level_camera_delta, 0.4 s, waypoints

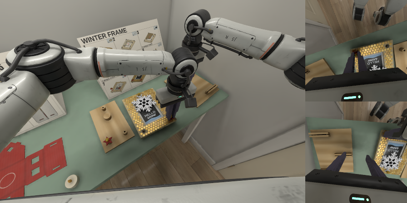R 139 390 411, 0 100 0, -88 0 -48, 80. L 78 432 263, 0 100 0, -92 0 -39, 12. Base. Head -4 52. Camera 1284, 0 79 62, 100 0 0

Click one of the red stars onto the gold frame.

R499500499499501500500 L500510500500499500488 B500500500 E499500
